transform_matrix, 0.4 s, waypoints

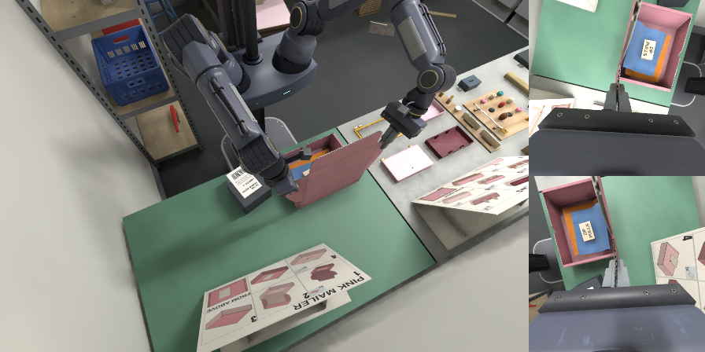R 616 -155 1042, 10 40 -91, 99 -16 4, 2. L 617 158 1043, 10 -40 -91, -99 -15 -4, 2. Base. Camera 886 -354 1754, -42 17 -89, 43 90 -3
right matrix: 0.128 0.987 0.097 0.616 0.902 -0.156 0.403 -0.155 0.413 0.036 -0.910 1.042; gripper: 0.002
left matrix: 0.124 -0.987 0.099 0.617 -0.904 -0.154 -0.399 0.158 0.409 -0.040 -0.912 1.043; gripper: 0.002
base: 0.000 0.000 0.000

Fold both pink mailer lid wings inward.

right matrix: 0.411 0.853 0.322 0.588 0.784 -0.511 0.353 -0.149 0.465 0.107 -0.879 1.037; gripper: 0.004
left matrix: 0.405 -0.857 0.320 0.589 -0.789 -0.504 -0.352 0.152 0.462 -0.110 -0.880 1.039; gripper: 0.004
